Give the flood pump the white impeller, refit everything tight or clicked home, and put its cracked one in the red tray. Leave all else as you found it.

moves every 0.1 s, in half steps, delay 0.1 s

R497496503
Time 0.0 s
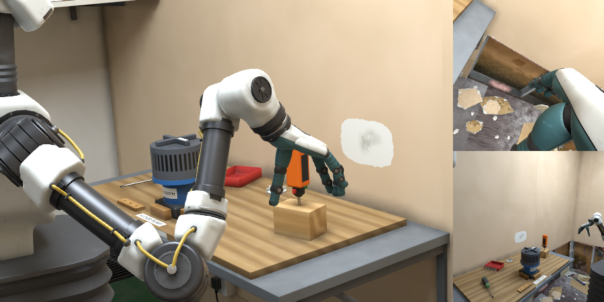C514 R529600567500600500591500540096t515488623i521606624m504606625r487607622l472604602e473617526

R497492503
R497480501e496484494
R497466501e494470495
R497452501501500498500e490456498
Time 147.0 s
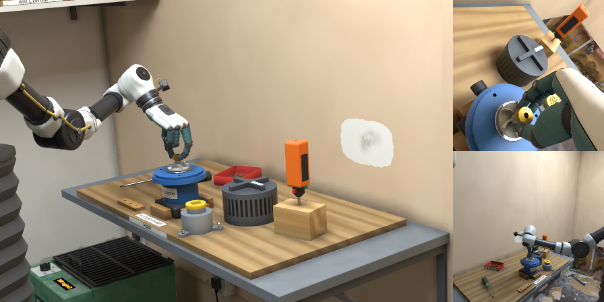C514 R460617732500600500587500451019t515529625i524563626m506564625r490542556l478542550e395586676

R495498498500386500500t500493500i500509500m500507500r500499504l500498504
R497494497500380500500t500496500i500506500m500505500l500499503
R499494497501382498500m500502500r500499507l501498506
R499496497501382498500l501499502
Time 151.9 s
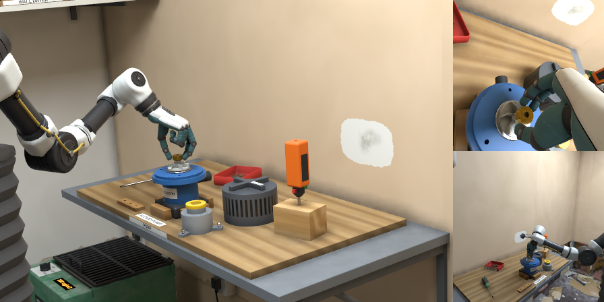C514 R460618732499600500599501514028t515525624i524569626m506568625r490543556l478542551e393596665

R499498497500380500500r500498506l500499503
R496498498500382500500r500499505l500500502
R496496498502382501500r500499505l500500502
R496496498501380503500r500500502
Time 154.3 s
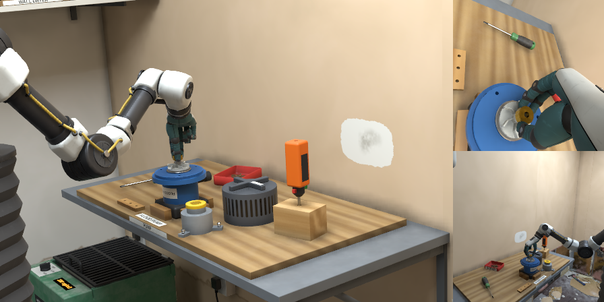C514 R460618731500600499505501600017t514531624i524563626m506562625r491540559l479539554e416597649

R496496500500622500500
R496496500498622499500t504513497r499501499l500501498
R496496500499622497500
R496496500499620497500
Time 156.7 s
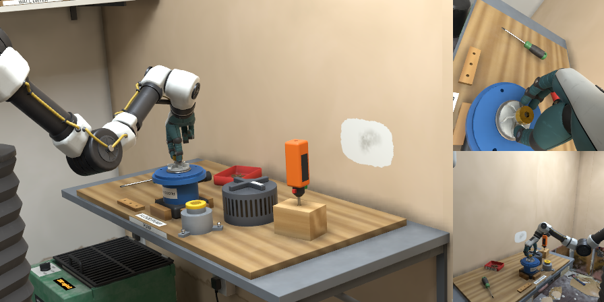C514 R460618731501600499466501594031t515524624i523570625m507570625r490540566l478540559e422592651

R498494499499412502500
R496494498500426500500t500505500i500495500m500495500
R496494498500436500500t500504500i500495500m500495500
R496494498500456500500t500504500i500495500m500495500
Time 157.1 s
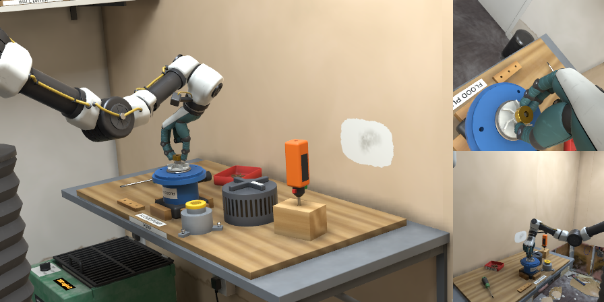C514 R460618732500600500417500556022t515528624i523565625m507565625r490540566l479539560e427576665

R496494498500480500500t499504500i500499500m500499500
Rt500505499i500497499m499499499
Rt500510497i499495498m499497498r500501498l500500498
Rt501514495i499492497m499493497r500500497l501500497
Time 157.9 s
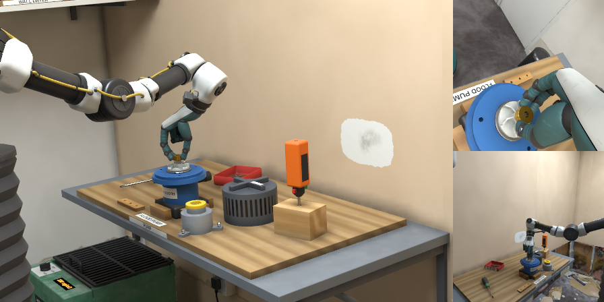C514 R460618732500600500408500539017t515531624i524564625m506562625r490540563l479539556e427568671

R495494496t501514496m500494497r500500497l500500498
hold
Rr500501497l500501498
hold
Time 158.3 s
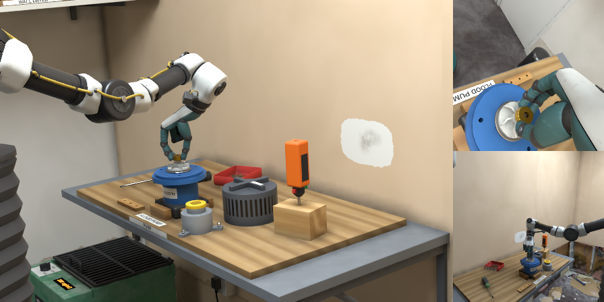C514 R460618732500600500408500539017t515531624i524563626m506562625r491540559l479540554e427569670

hold
R497494497500526500500r499501499l500501499
R497494497500552500500
R495494496500568500500
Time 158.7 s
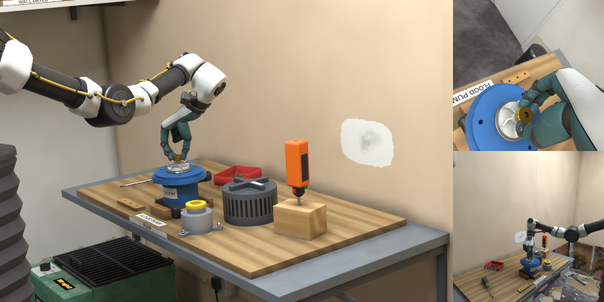C514 R460618731500600500415500553017t514531624i524563626m506562625r490542557l479541552e427576665

R495494496500578500500i498492497r500501499l500501499
R496496498498594499500
R496496498499608497500
R495496498501616498500t505514496m500492497r500501499
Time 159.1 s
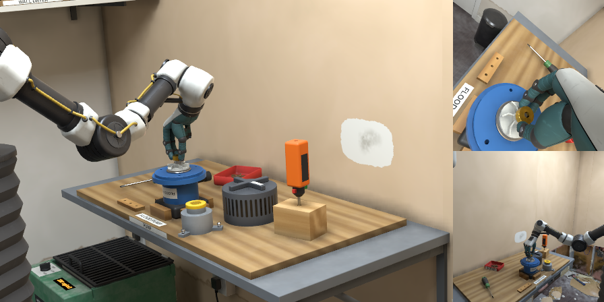C514 R460618731500600499462501592017t513531624i524563625m506563625r490542556l478542551e423591652

R495496498501620498500
R496496498500620500500
R496496500500622500500
R496496500501620498500
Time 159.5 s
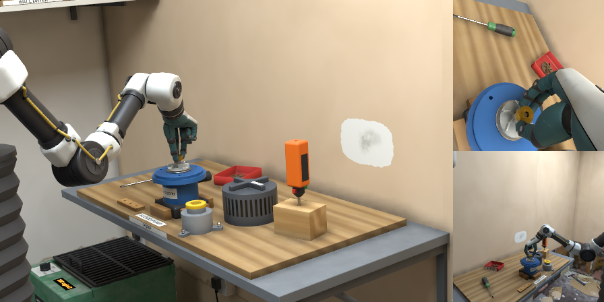C514 R460618731499600500542500591017t515531624i524564625m506563625r490543556l478542551e408601650

R496496500499620497500
R496496500498622499500
R496494500496622498500
R496494500496620498500
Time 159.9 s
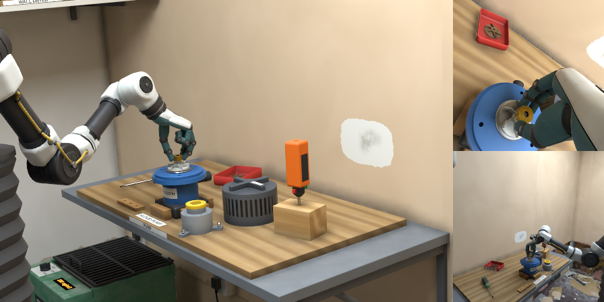C514 R460618731499600501591501541017t516531624i524564625m506562625r490543556l478542551e396600659

R496494500496620498500
R497494501498620499500
R497494501499598497500t501508498i499495499m500496499
R496494500499556497500t500501500i500499500m500499500
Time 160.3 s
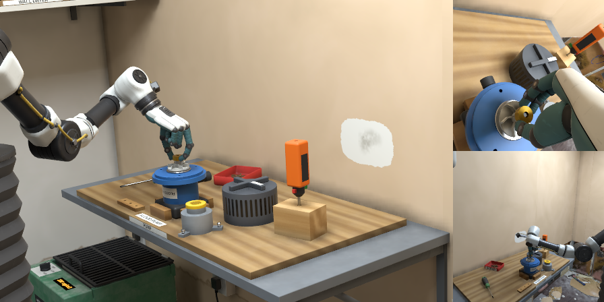C514 R460618731499600500592501461017t516531624i524564625m506562625r490543556l478542551e394590673

R496494498498500499500t500498500i500502500m500502500
R496496498499440502500t501496500i500504500m500504500
R496496498500400500500t500494500i500507500m500507500r500499502l500499501
R496496498500384500500i500505500m500507500r500498504l501498503
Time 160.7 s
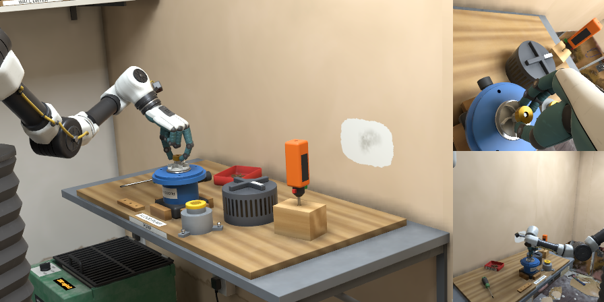C514 R460618732499600500596501472023t516528624i524567626m506566626r490543556l478542551e395588674

R497496497500380500500t499497500i500502500m500504500l501498506
R499496497500380500500r500499506l500499504
R499498497503380499500
R498498499503380499500r500499504l500500502
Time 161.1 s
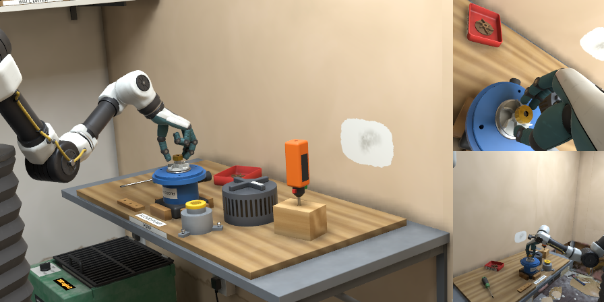C514 R460618731500600499586501551032t515524624i524570626m506571626r490541562l478540556e395599661

R496496498500380500500r500500502
R498496499500378500500r500500502
R498496499499380502500r500500502l500500502
R499498497501380503500
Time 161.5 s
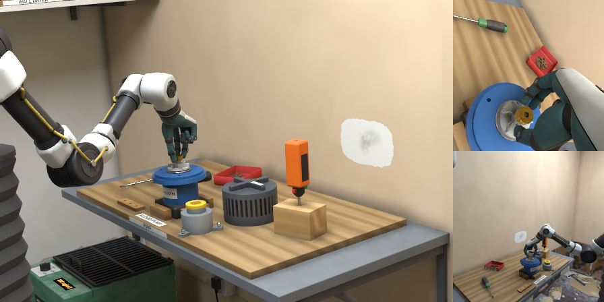C514 R460618731501600500521500598032t515524624i524570626m506571626r490540565l478540558e409600650

R498496499501382503500
R498496499501382503500l501499501
R498494499499392502500t500505500i500494500m500494500
R498494499499408502500
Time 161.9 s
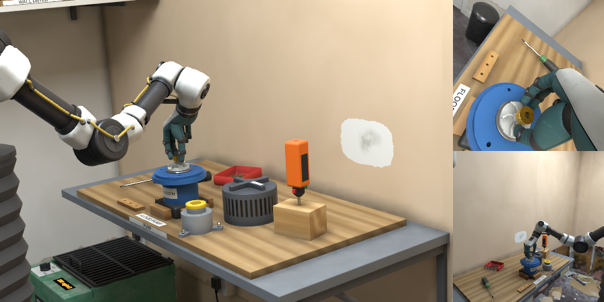C514 R460618731501600500437501577030t515524624i524569626m506570626r490540566l479539560e426585657

R496494498500424500500t500505500i500494500m500494500
R496494498500432500500t500505500i500494500m500494500
R497494497500452500500i500493500m500494500
Rt500502499i500497499m500498499
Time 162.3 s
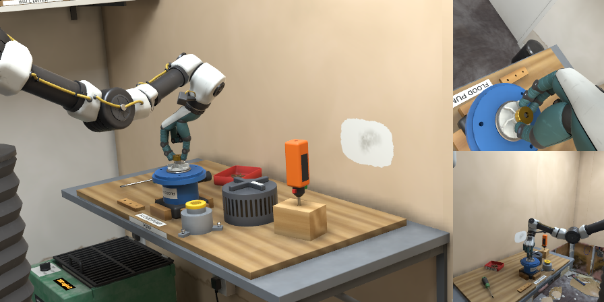C514 R460618732500600500410500544019t516529625i524563626m506563626r490540566l479539560e427573667

R497496497500514500500t500507498i499496498m500497498r500500498l500500498
R497496497500544500500t500513496i498495498m500495497r500500497
R497496497501562498500i498494498l501500497
R497496497501572498500t502512497m500494497r500500497
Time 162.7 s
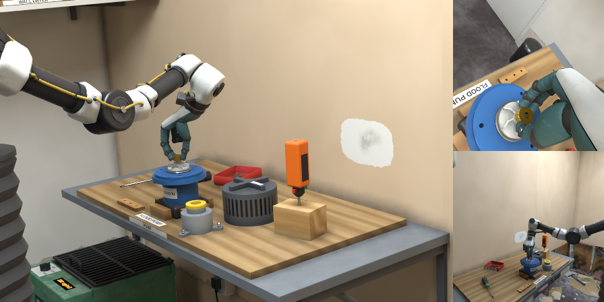C514 R460618731500600500417500556017t514530624i524562626m506563626r490540564l479539558e427574666

R496496498500588500500t503510497r500500497l501501497
R496496498500606500500t503512497i499493498m500492497r500500497
R496496498500616500500r500500497l500500498
R496496498501618498500r500500497l500500498
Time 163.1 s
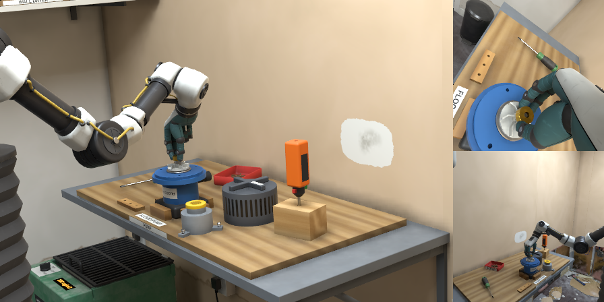C514 R460618731500600499466500594017t515531624i524563626m506563625r491540561l479540555e424590652

R496496500501620498500l500500498
R496496500501622498500
R496496500500620500500i498492497r499501498l500501498
R496496498498620499500
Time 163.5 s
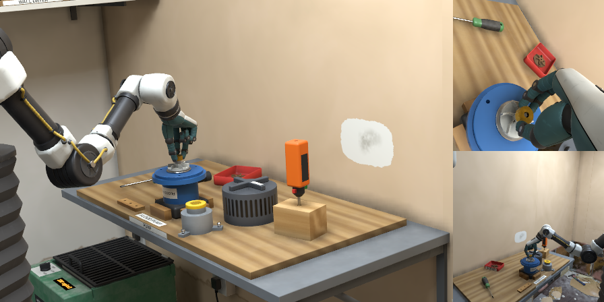C514 R460618731499600500545500589017t515531624i524563626m506563626r491540558l479540553e409600650

R496496498498620499500
R496496498496622498500r500502499l500501499
R496496500496622498500
R496496500496622498500
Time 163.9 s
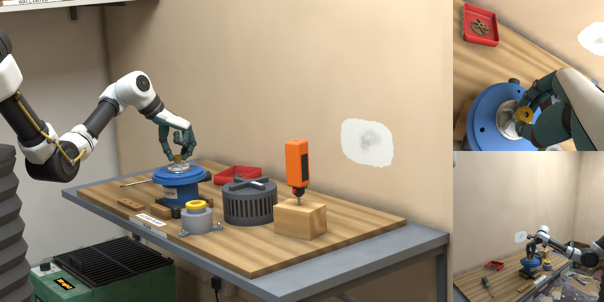C514 R460618731499600501599501517017t516531624i524563625m506563625r490542556l478541551e393597665

R496496500496620498500
R496494498498610499500
R496494498499568497500
hold
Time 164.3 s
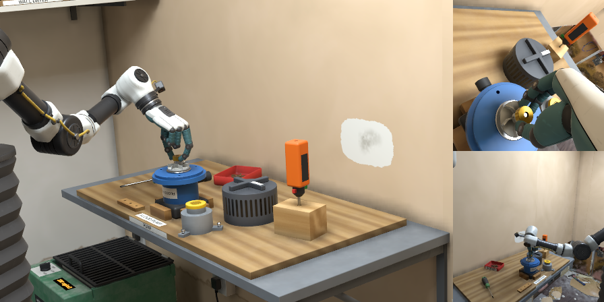C514 R460618732500600500586500449017t516531624i524563625m506563625r490542556l478541551e396585677

Rt501508498i499495499m500495498r500501499
R496494498500500500500
Rt500509497i499494498
Rt500510497i499493498
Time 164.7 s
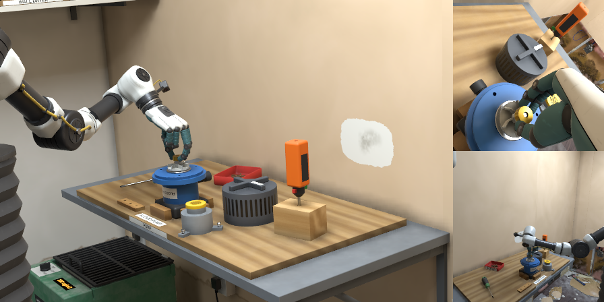C514 R460618732500600500585500448017t516531624i524563625m506563625r490543555l478541551e396584677

Rt500505499i499497499m500497499
Rt500499500i500501500m500501500
R498496499500472500500t500497500i500503500m500502500
R498496499500428500500t500496500i500505500m500504500
R496496498500394500500t500493500i500507500m500507500r500498502l500499502
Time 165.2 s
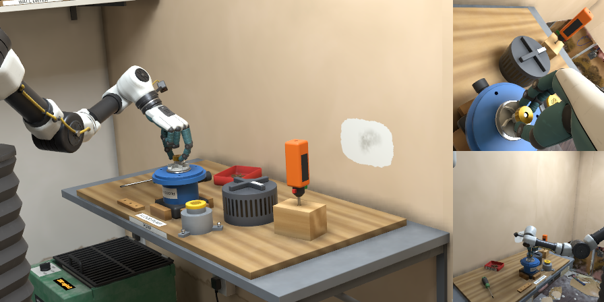C514 R460618732500600500594500467023t516528624i524566626m506566626r490543555l478541551e394589674

R497496497500382500500t499495500i500505500m500506499r500499503l500499503
R497496497500380500500m500503500r500498507l501498506
R499498497500380500500t499500500i499500500
R498498499503380499500m500499500r500499503l500500503
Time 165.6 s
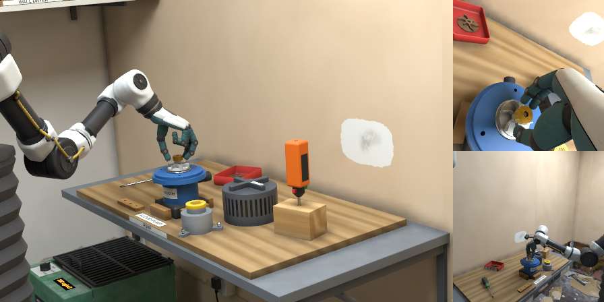C514 R460618731500600499593501537033t516523624i524571626m506571625r490541561l479540555e394598663

R498496499502382501500r500500502l500500503
R496496498500382500500r500500502l500500502
R496496498500382500500
R496498498501378503500r500500502l500500501
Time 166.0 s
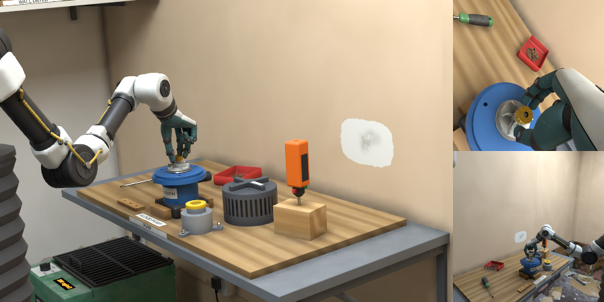C514 R460618731501600499537500593032t515524624i523570626m506570625r490541564l478539558e406601651

R498496499501380503500
R500494500501382503500
R498496499499384502500r500500501
R498496499499396502500t500505500i500494500m500495500
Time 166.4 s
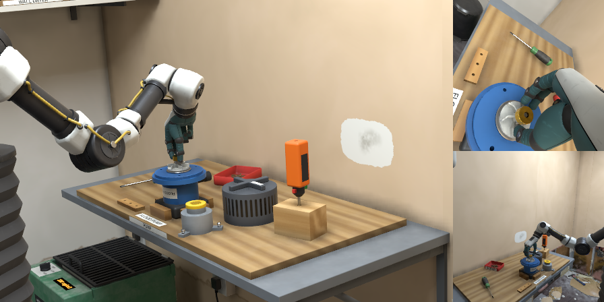C514 R460618731501600499448501586032t515524624i523570626m506570625r490540566l478539559e424588654

R498494499501414503500
R496494498502428501500t500505500i500494500m500495500
R497494497500436500500t500504500i500494500m500495500
R497494497500456500500t500504500i500499500m500495500
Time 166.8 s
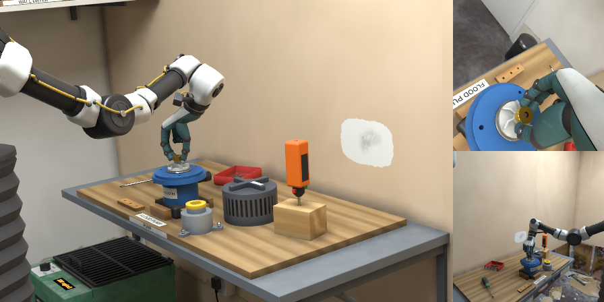C514 R460618732500600500414500551021t515528624i523565626m506565625r490540566l478539559e427577665

Rt500501499i500498499m500499499
R497496497501518498500t500506498i500496498m500497498r500500499l501500499
R497496497499546497500t500511496i499493497m500495497r500500497l501500497
R497496497500564500500t500514496i499492498m500493497
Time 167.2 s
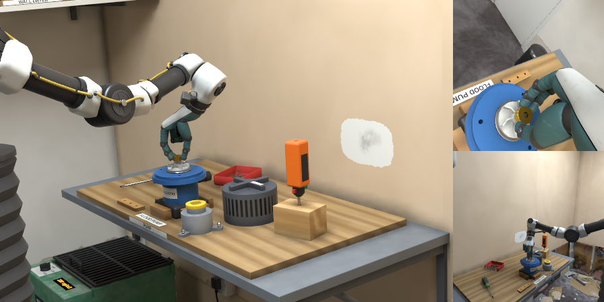C514 R460618731500600500414500551018t515530624i524563625m506564625r490540565l479539558e427575666

R496496498500574500500r500500497
R496496498500592500500t503512497r500500497l500500498
R496496498500606500500l501500498
R496496498500616500500r500500497l501501498
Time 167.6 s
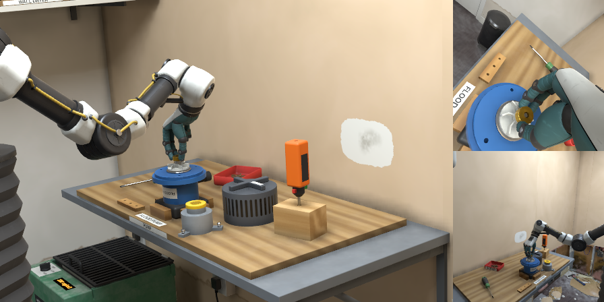C514 R460618731500600499459500591017t514531624i524562625m506564625r491540561l479539555e423590652

R496496498500618500500r500500497l500501498
R496496500501620498500
R496496500501620498500r499501497l500500498
R496496500498620499500
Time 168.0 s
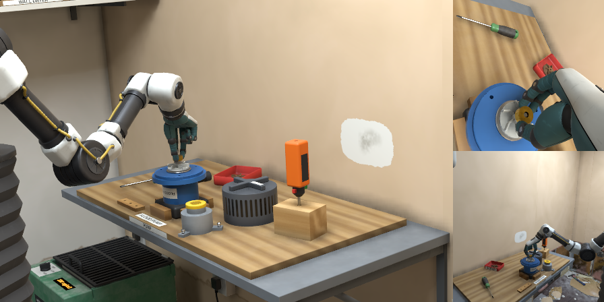C514 R460618731500600500528500596017t515531624i524562625m506564625r491540559l479540553e413599648

R496496500498620499500t503512497l500501498
R496496500498618499500
R496496500496620498500r500502499
R497496501496620498500
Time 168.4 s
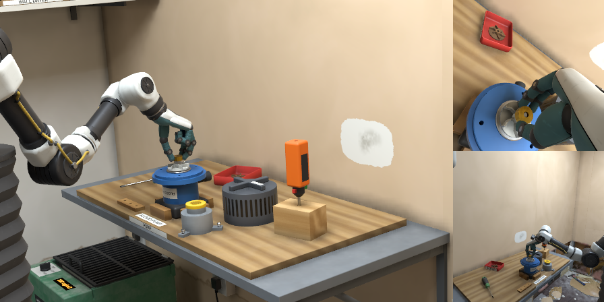C514 R460618731499600501594501535017t515531624i524563625m506564625r490542556l478541551e394599661

R497496501496620498500
R497496501498620499500
R498496499498608499500
R496494498499566497500
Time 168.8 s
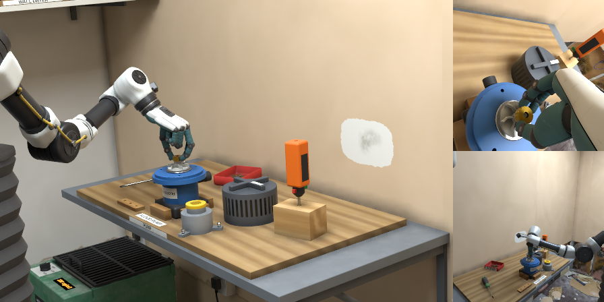C514 R460618732500600500590500457017t515531624i524562625m506563625r490543556l478541551e395587676

hold
hold
hold
R498498499t502508498i499495499m500496499
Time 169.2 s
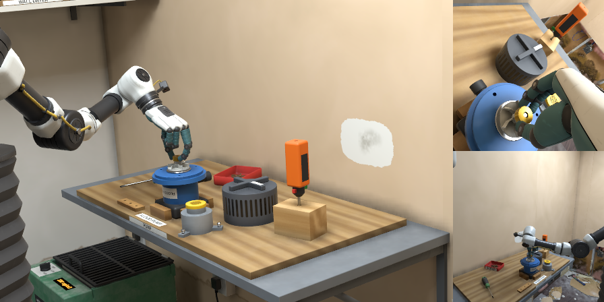C514 R460618732501600500585500448017t516531624i524562625m506563625r490543556l478541551e396584677

R498498499500494500500t500502500i500499500m500499500
R497498501499456502500t500498500i500502500m500502500
R496500498499412502500t500497500i500504500m500504500
R496500498502386501500t500494500i500507500m500506500r500500501l500500501
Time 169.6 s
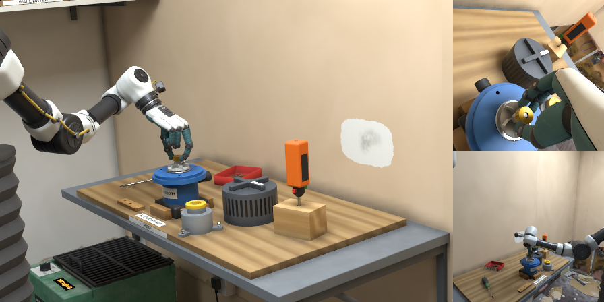C514 R460618732499600499596501474021t516529624i524564626m506566625r490543556l478541551e394590673

R497498497503380499500t499494500m500505500r500499502l500500503
R497494497501382498500i499504500m500503500r500498506l500499503
R497496497501380498500t500499500r500499504l501498506
R498496499500380500500l500499503
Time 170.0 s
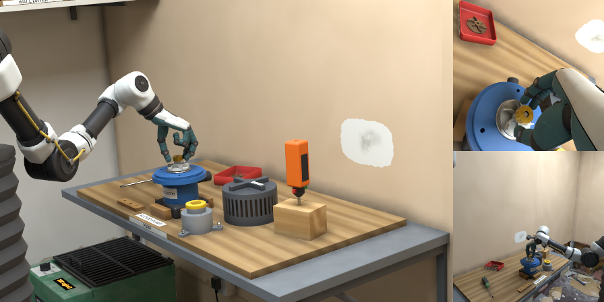C514 R460618731500600500590500544032t515523624i524570626m506570625r490541560l478541554e394599662

R498498499500380500500r500500502l500500503
R498496499500380500500l500500502
R496496498501380503500r500500502
R498494499501380503500r500500502
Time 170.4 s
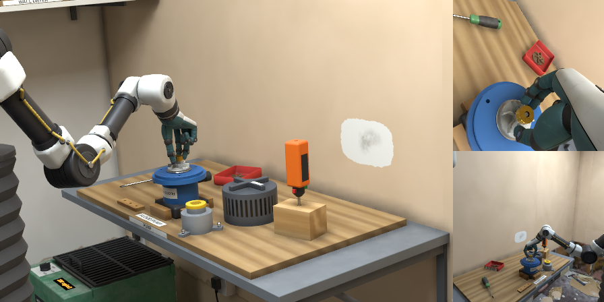C514 R460619731501600499519500598032t515524624i523570626m506570625r490541563l478540558e412599649

R498496499501382503500r500500502l501500501
R498496499499384502500r500500502
R498496499499386502500t500505500i500494500m500495500r500499502
R498494499501400503500l500499501
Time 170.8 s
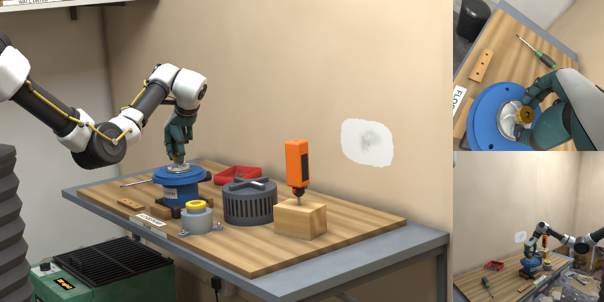C514 R460619731501600499442501582030t515525624i523569626m506569625r490541565l479540559e425586656

R498494499501418503500t500505500i500494500m500495500
R496494498500432500500t500505500i500494500m500495500
R496494498500442500500i500498499m500495500
Rt500499500i500499499m500495500
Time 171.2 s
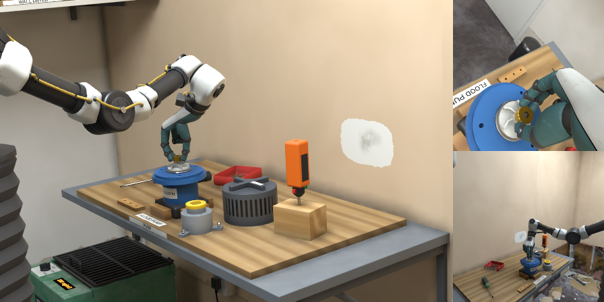C514 R460619732500600500412500548020t516529625i524564626m506564625r490540566l479539560e427575666

R497496497501488498500t500508497i499494498m500497498r500500499l500501499
R497496497501498498500t500520493i499489497m500492496r500500497l501500497
R497496497500510500500t501524492i498487497m499491495
R497496497500534500500t501519494i498490497r500500497l501500497
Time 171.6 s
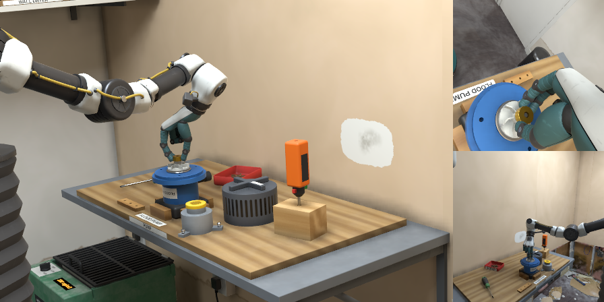C514 R460619732500600500408500539017t516531624i524562625m506563625r490540564l479539558e427569671

R497496497501554498500t501519494i498490497r500500497l501500497
R495496498501562498500t502520493i498489496m500491496r500500497
R496496498500576500500t503523492i498487496m500490496r500500497l500500498
R496496498500594500500t504525490i498486495m500488495r500500497l500500498
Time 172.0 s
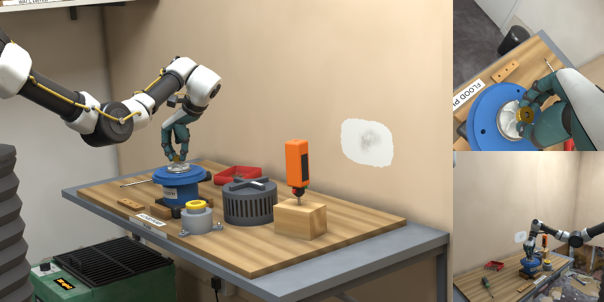C514 R460619731500600500428500569016t514531624i524562625m505563625r490540561l480539555e427580661

R496496498500612500500t505526489l500500498
R496496500500618500500i497486495r500501498l500501498
R496496500500620500500t506525490m500487494
R496496500500622500500
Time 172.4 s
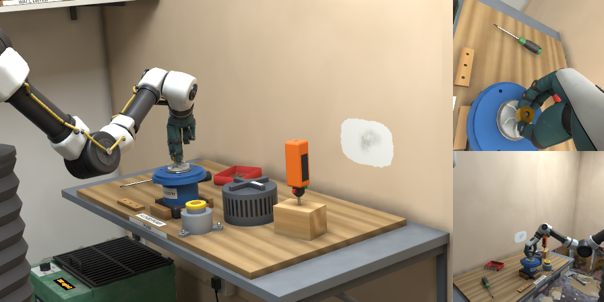C514 R460619731500600500506500600015t513532623i525561625m505563625r491540558l479540552e415598648

R497494501500610500500r499501499l500501499
R497494501499590497500
R498494499499576497500t509525490l500501499
R498494499498570499500t511526490r500501499l500501499
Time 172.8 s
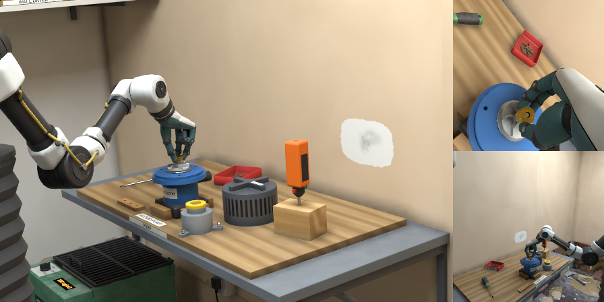C514 R459619732500600501561500579014t510532623i525560625m506563625r490541557l478541552e404601652

R501494498498568499500
R499494497498568499500t514526490r500502499
R499494497498570499500
R497494497498570499500
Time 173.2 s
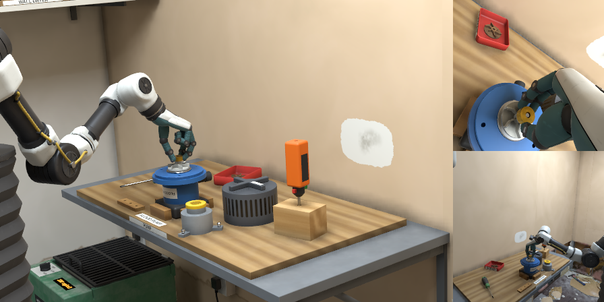C514 R460619732500600500592500538014t508533623i525560625m506563625r490543556l478542551e394599661

R496494500498568499500t517526490i496486495
R495494502498568499500t518525490i496484494
R495494502500568500500
R497494503500570500500t521525489i495483493
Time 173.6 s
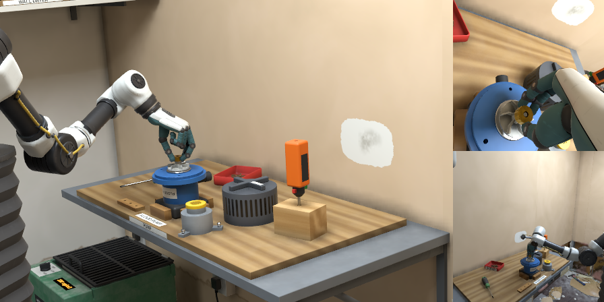C514 R460619731500600500600500499012t507534623i526561626m505560624r490543556l478542551e393596667

R497494503500570500500
R497494501500568500500
R496492505500554500500t511523491i497486495m500493497
R499492508500530500500
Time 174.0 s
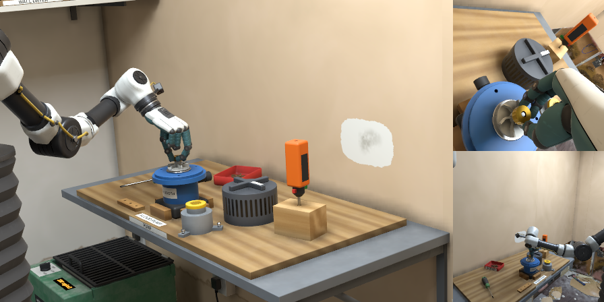C514 R460619730501600500589499455007t507536622i523562626m505554621r490543556l478542551e395588674

hold
Rt512522492i497483494m500494498
hold
R497498501500500500500
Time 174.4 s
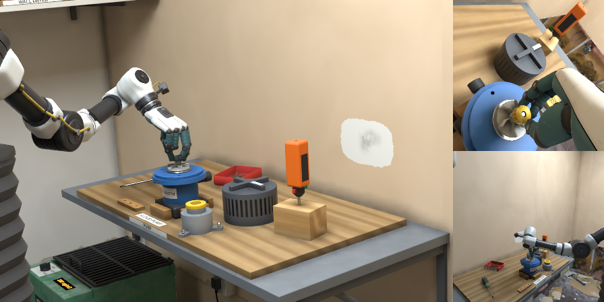C514 R460619730501600499585499448003t504540621i524562626m505554622r490543556l478542551e396585677

R497498501
hold
hold
R498496499500500500500
hold
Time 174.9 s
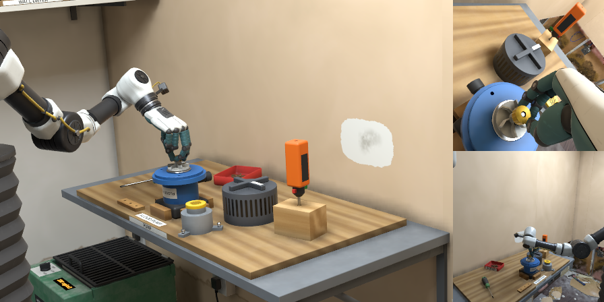C514 R460619730502600499585498447001t504541620i524561626m505553622r490543556l478542551e395585677

hold
hold
R496496498500500500500
hold
hold
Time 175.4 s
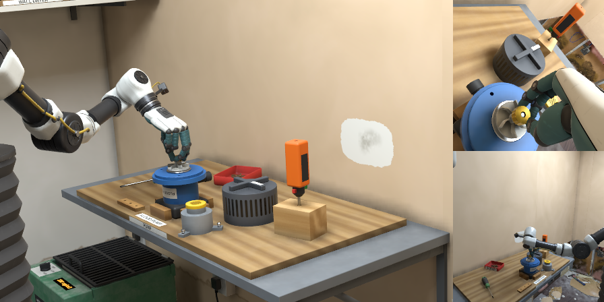C514 R460619730503600499585497447000t504542620i524561626m505553622r490543556l478542551e395586676

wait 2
R498494505501500503500t513515494i497485495m500498499l500500501
R498494510502494505500t512503499i498494497m500505501r500499504l501498502
R498494510502456505500t510487503i499504499m501514503r500496505l501498504
R499494508503412503500t509482504i499508500m501517504r500498508l501498507
